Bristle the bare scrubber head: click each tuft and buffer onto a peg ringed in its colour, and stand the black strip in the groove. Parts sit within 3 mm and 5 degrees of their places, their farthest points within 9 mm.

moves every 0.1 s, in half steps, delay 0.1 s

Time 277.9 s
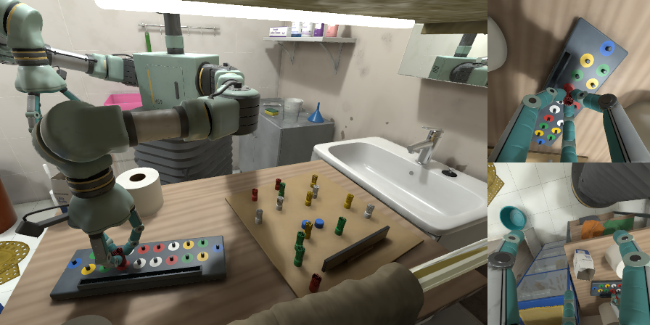C528 R377551392500600500592500461142t500418647i571541647m429541647e324506436 L443589322500600500407500536009t500512646i511493646m489494646e498531367

hold
L500508504t500481489i476515482m523514483
Lt500479487i473516479m526515480
Lt500477485i471518476m529516477
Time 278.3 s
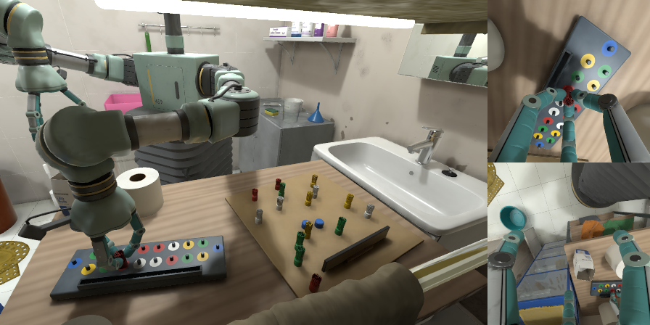C528 R377551392500600500592500461142t500418647i571541647m429541647e324506436 L443590322500600499407500536009t500512645i511493646m489494646e498531367

Lm528516478
L501504503m529517477
L501500503t500477486
L501494503
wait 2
Lt500482490i477514484m523513484
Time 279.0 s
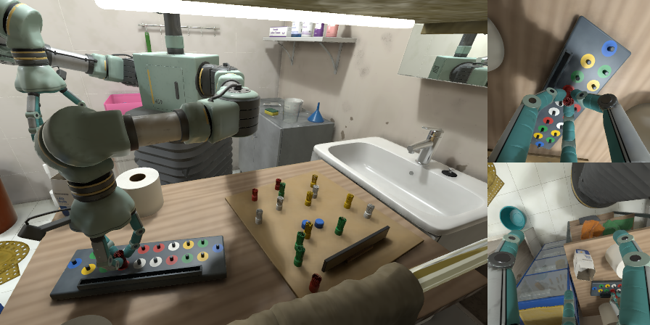C528 R377552392500600500592500461142t500418647i571541647m429541647e324506436 L443590322500600500407500536009t500512646i511493646m489494646e498531367

Lt500484491i479513485m521512485
hold
Lt500487494i483510490m517510490
Lt500496498i494504497m506503497
L500498504t500501500i501500500m499500500
Lt500502500i502499500m498499500
L500496504t500503499i502498499m498498499
L501488503t500503499i502498499m497498499
L501476503m498499500
